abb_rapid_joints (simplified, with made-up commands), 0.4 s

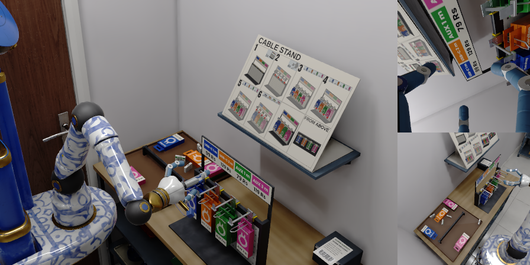R joints 71 21 -18 108 81 99 105, 333 -361 338, 96 26 -13, -29 77 -57, 96, tips 0 -56 147, 48 28 147, -49 28 147. Torso joints 477. Base. Camera -404 -1342 1290, 51 67 -54, 79 -61 0
MoveAbsJ [71.0,21.1,-17.7,107.7,81.1,99.5,104.6], v10, fine, tool0;
g_MoveTo 95.6;
Set_thumb [0.0,-55.9,146.9];
Set_index [47.9,27.5,146.6];
Set_middle [-48.6,28.2,146.5];
Set_torso [477.1];
Set_base [0.0,0.0,0.0];

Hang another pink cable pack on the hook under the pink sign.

MoveAbsJ [63.3,6.6,-15.3,103.9,68.2,96.4,101.5], v300, fine, tool0;
g_MoveTo 96.0;
Set_thumb [0.0,-56.1,146.9];
Set_index [48.2,27.6,146.6];
Set_middle [-48.9,28.4,146.5];
